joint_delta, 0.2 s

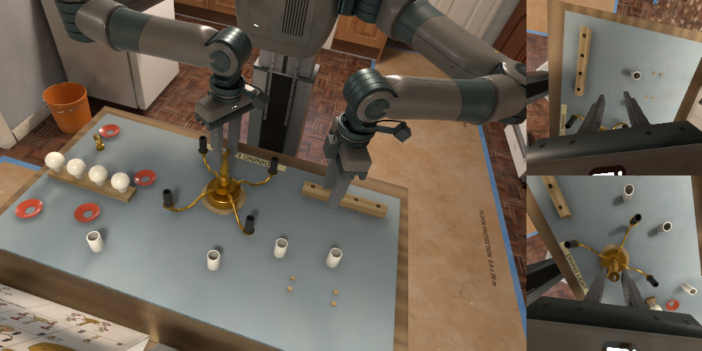R joints 88 17 -86 104 -91 94 -155, 545 4 171, 0 0 -100, 88 -47 0, 34. L joints 86 49 -82 111 -91 95 -8, 569 263 170, 0 0 -100, 94 35 0, 44. Torso joints 786. Base. Camera 1111 212 757, -67 -13 -73, -30 95 10

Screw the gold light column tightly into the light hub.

R499500502499500502676466 B500500500
